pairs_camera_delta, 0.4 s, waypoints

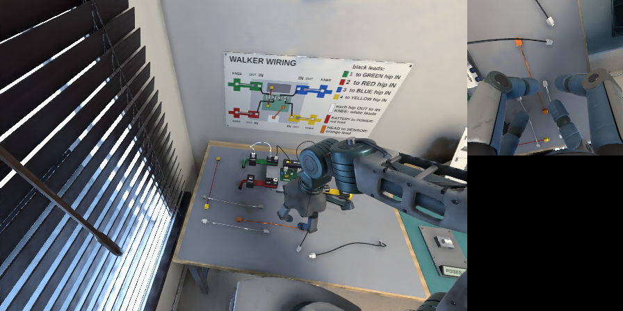R 186 178 650, 0 66 75, -94 25 -22, 25, tips 0 -24 157, 30 0 158, 0 20 158, -47 0 157. Base. Camera 806, 0 -66 -75

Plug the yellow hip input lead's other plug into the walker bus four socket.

position x=-9 y=+8 z=-7 rotation rx=-0.4 ry=-4.8 rz=-5.4 grip=-1 thumb thumb_x=+0 thumb_y=+0 thumb_z=-1 index index_x=-1 index_y=+0 index_z=+0 middle middle_x=+0 middle_y=+0 middle_z=-1 ring ring_x=+0 ring_y=+0 ring_z=+0 | base forward=+0 left=+0 turn_left=+0.0
